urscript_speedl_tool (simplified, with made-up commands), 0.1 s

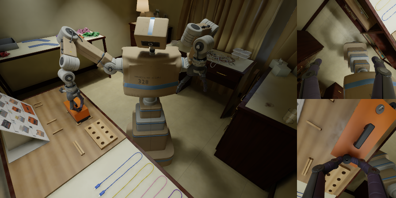R -424 637 669, 0 100 -1, 27 0 96, 17, tips 0 -16 145, 0 18 145. L 236 443 617, 0 100 0, -100 0 -9, 126, tips 0 75 146, 0 -74 147. Base. Camera 1556, 1 64 77, 100 -2 0

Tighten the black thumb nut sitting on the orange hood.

right: speedl(in_tool([0.003, -0.002, 0.001, 0.00, 0.00, 1.96]), a=5)
right: rq_move(250)
right: set_thumb([0.000, 0.000, 0.000])
right: set_index([0.000, 0.000, 0.000])
left: speedl(in_tool([0.000, 0.000, 0.000, 0.00, 0.00, 0.00]), a=5)
left: rq_move(0)
left: set_thumb([0.000, 0.000, 0.000])
left: set_index([0.000, 0.000, 0.000])
set_base([0.000, 0.000, 0.00])
